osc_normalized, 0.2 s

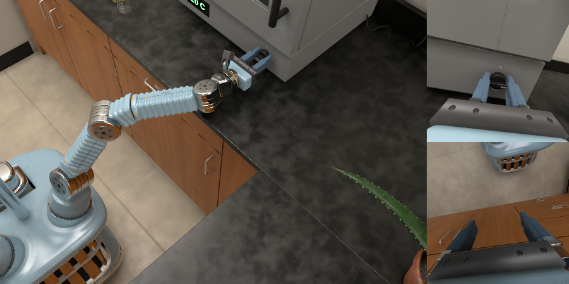R 424 -202 839, 0 0 -100, 0 100 0, 94. L 340 808 973, 0 100 1, 100 0 2, 35. Camera 871 71 1915, -37 38 -85, 68 73 3

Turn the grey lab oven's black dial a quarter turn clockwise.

[0.000, 0.000, 0.000, 0.000, 0.000, 0.000, -1.00, 0.000, 0.000, 0.000, 0.004, 0.009, -0.001, 1.00]
